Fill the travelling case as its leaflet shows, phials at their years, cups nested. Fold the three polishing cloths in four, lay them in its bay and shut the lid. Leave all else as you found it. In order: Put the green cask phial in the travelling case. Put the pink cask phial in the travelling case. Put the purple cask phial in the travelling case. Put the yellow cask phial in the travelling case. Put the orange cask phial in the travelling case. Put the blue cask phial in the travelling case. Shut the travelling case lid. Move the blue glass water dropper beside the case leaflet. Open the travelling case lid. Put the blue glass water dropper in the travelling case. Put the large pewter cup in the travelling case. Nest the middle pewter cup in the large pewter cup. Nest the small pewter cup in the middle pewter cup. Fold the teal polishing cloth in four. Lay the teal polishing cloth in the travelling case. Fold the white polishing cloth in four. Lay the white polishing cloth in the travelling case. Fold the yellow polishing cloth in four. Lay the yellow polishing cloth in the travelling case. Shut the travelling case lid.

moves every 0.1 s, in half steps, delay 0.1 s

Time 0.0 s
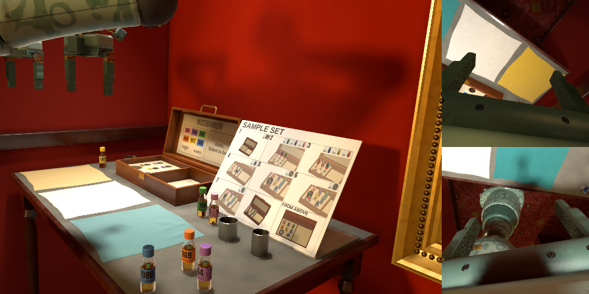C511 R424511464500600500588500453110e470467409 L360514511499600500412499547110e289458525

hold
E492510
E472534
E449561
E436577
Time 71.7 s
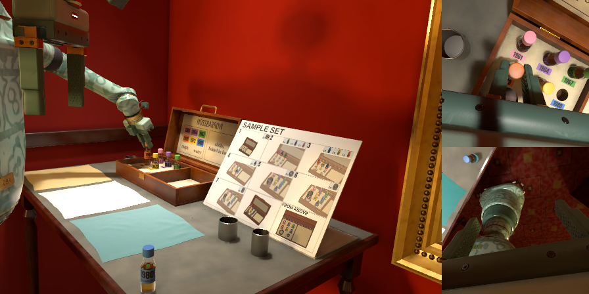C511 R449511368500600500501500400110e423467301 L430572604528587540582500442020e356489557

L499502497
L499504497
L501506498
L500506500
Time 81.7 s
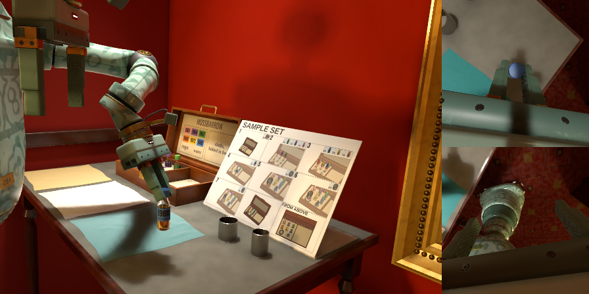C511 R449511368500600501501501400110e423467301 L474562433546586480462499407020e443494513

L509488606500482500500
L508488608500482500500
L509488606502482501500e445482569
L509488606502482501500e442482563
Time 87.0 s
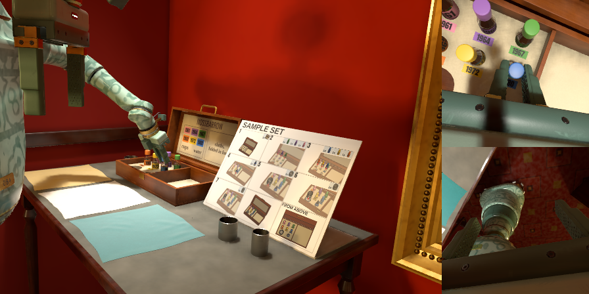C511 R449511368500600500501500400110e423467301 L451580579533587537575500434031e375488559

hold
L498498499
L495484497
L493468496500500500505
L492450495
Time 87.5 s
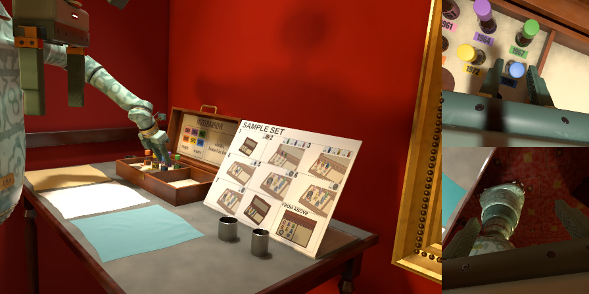C511 R449511368500600500501500400110e423467301 L451578578533587537575500433035e374488559

L496436492500502500515
L507422497505504496500
L519412503510504492516
L529408507512506489500
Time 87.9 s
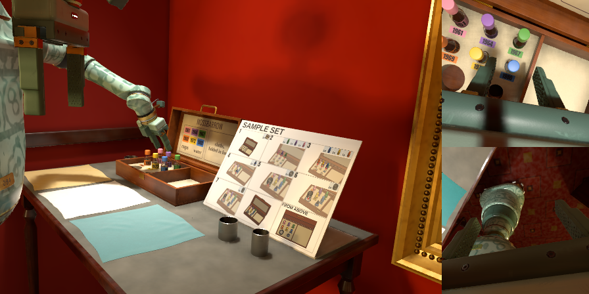C511 R449511368500600500501500400110e423467301 L450565577535586538574500432055e366486559

L535410509513508487516
L538410511513508487500
L540414512513508487509
L551426521512506489500
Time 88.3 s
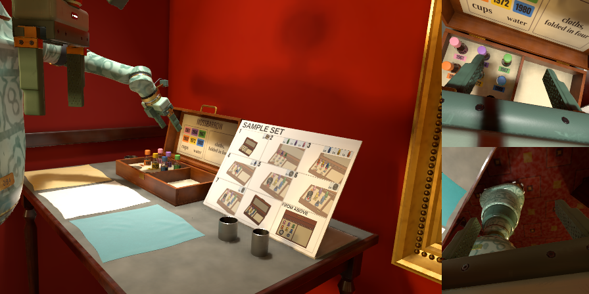C511 R449511368500600500501500400110e423467301 L458546579544579543570500429087e363484558

L560436532510506488507
L565448540510506488500
L562460541509504489505
L557466537508504491500
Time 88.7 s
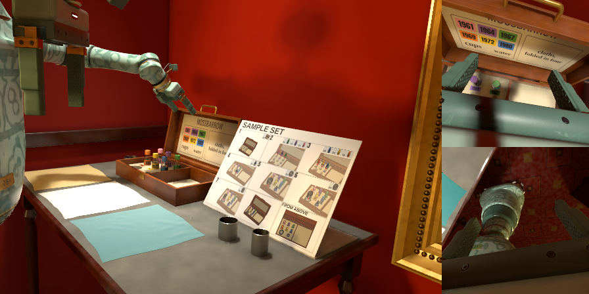C511 R449511368500600500501500400110e423467301 L472531586554570547566500425108e371485559

L548472532507504493500
L535480523506502494500
L522484517503502495500
L511490509502500497500
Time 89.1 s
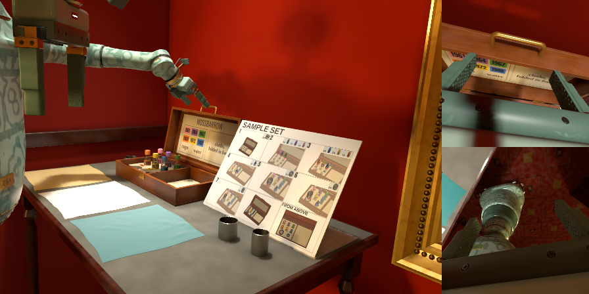C511 R449511368500600500501500400110e423467301 L481526592557566549564500424108e377485559

hold
hold
hold
R500502500 L500498500
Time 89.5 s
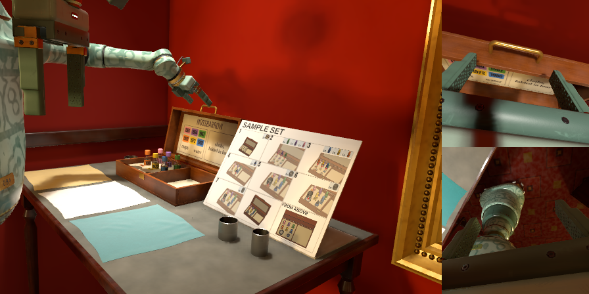C511 R449511368500600500501500400110e423467301 L482525593558565549564500424108e378485559

R500508500e503508499 Le500508500
R500514500e503516499 Le497514501
R500518500e503520499 Le497518501
R500522500e504524498 Le497522501
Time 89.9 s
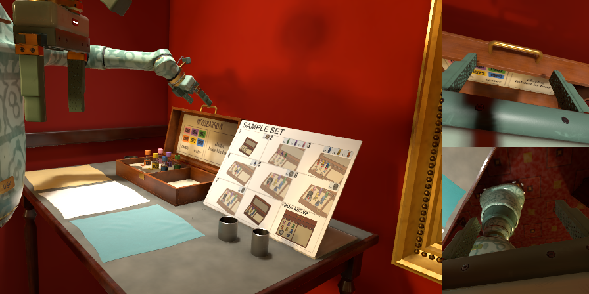C511 R450514368500600501501500400110e424470301 L482525593558565549564500424108e378487559

R498528499e506530499 Le497526501
R498532499e507534497 L498496499e499530502
R500534500e508538498 Le500534500
R500536500e508542498 Le502538501
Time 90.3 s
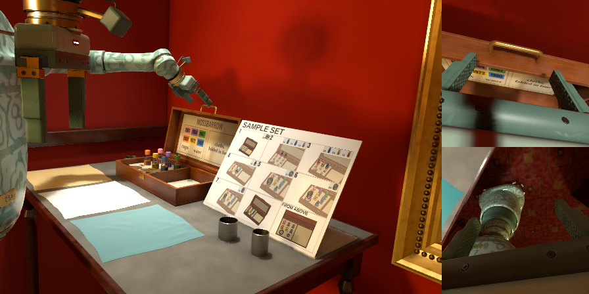C511 R450521368500600500501500400110e425478300 L482524593558564549564500424108e378494559

R500540500e509544497 Le503540499
R500542500e511546498 L499498502e504540501
R498542499e511546498 Le504542501
R498544499e511548498 Le507542500
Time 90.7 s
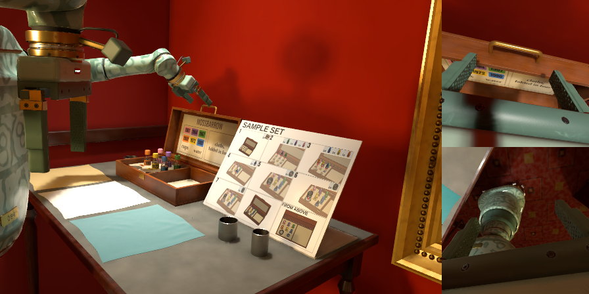C511 R450530368500600500501500400110e427488300 L482524593558565549564500424108e379503559

R500542500e511546498 Le509542501
R500540500e513546499 L498500499e510540499
R498540499e511546498 Le510540499
R498538499e511542498 Le512536500
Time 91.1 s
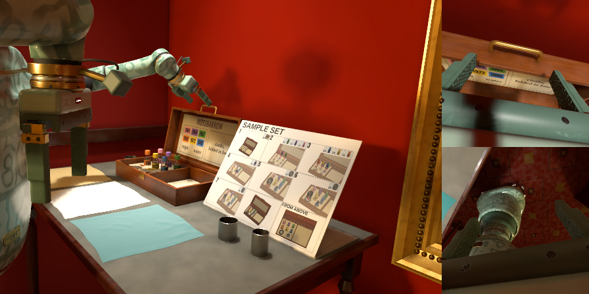C511 R450538368500600500501500400110e429495299 L482524593558565549564500423108e381509559

R498534499e511538498 L500500500e512534500
R498530499e510534499 Le512530500
R498524499e510530499 Le510526499
R497520501e507524500 L500500500e509520501
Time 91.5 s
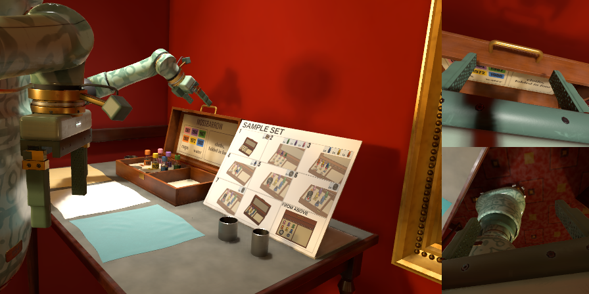C511 R450546368500600500501500400110e432504299 L482524593558564549564500424108e383517559

R497516501e507518500 L500502500e507514500
R500510500e504514501 Le504510501
R498506499
hold
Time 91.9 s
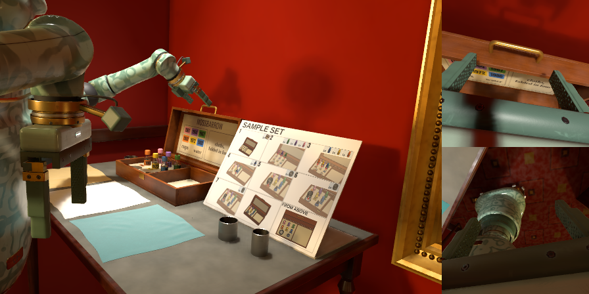C511 R450548368500600500501500400110e433508299 L482525593558564549564500424108e385520559

hold
hold
L500502500
L505504503499500502500
L509506508498500503500
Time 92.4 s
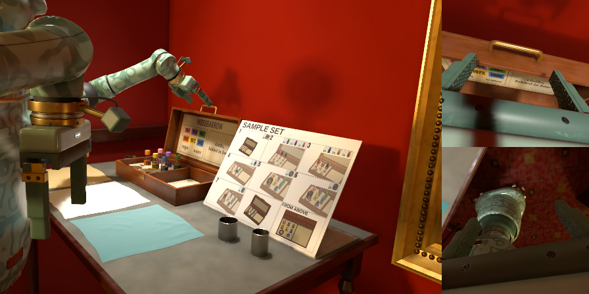C511 R449549368500600501501501400110e433508299 L482525593558564549564500424108e385520559

L513510513495500504500
L518514517494500506500
L521516519493500507500
L523518520493500507500
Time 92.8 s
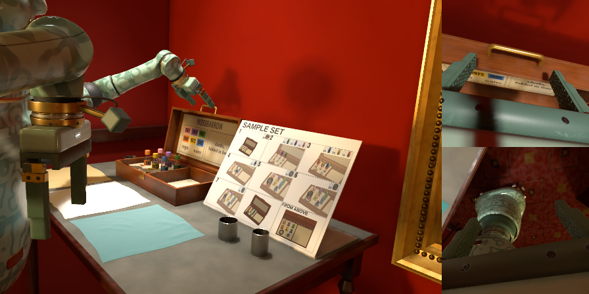C511 R449549368500600501501501400110e433508299 L485527596556568547564500424108e389520559

L521516519496500507500
L518512517496500507500
L511508512
L507504507498500503500
